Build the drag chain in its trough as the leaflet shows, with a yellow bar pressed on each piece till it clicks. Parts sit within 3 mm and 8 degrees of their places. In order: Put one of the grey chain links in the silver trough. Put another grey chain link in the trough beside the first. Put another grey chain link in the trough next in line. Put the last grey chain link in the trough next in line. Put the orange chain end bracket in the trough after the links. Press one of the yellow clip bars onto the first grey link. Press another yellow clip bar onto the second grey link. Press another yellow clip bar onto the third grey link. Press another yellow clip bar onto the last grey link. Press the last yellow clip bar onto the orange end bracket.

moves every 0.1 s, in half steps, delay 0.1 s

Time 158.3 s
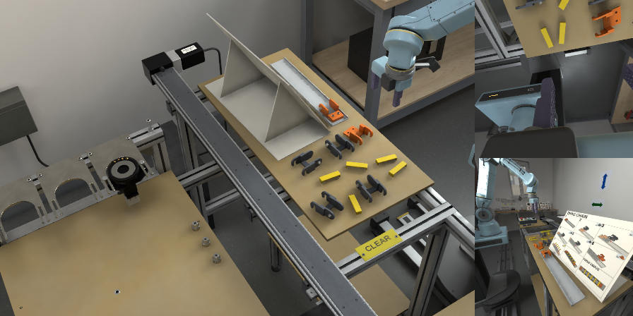C547 R580758532500600500448500585072e651666525

hold
B500496500
B500484500
B499469500
B499457500
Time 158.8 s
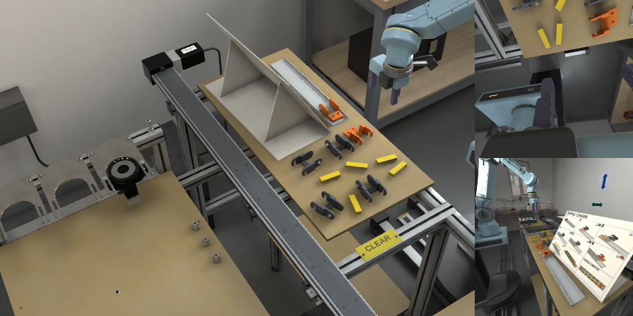C547 R578758536500600500448500585072e650666528

B500449500
B499445500
B499448500
B500454500
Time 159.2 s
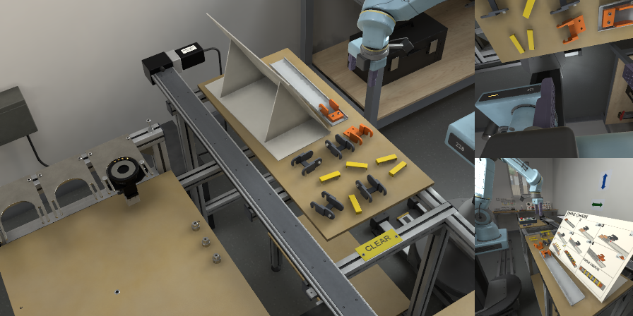C547 R567758556500600500448500585072e639666546

B499467499
B499481500
hold
hold
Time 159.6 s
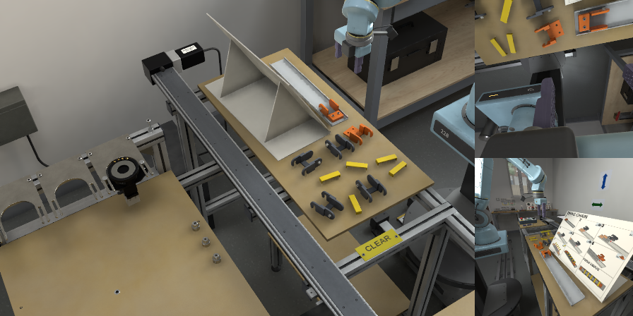C547 R561758567500600500448500586072e631666559

hold
hold
hold
hold
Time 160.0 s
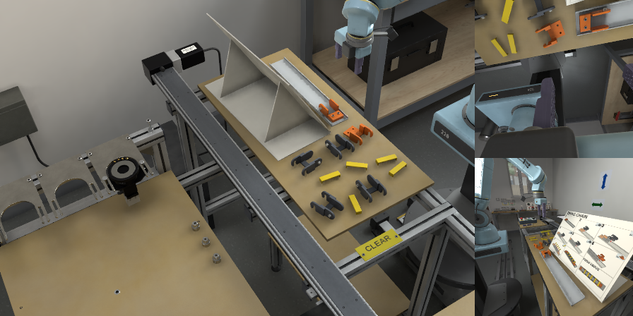C547 R561758566500600500448500585072e632666559

R497510496500510500500
R490526490500524500497
R481550479500546500500
R474570473500566500495
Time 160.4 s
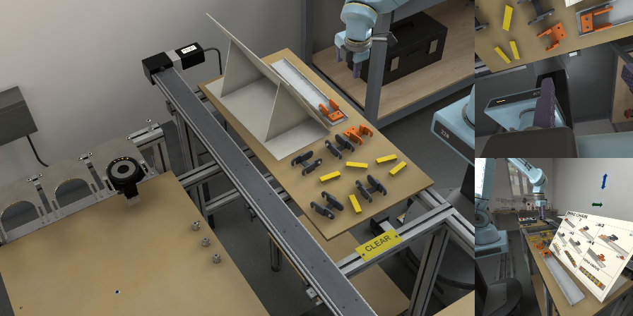C547 R559762565500600500460500592069e629667558

R466590464500586500500
R462606457500600500500
R460612455500608500500
R460612457500606500496e420582412
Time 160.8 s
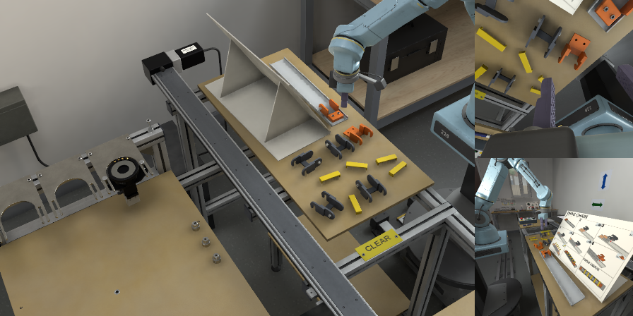C547 R552783556500600500526500596066e614676546

R466602464500590500500
R473588469500572502500
R482566481500546502500
R492542491500520500500
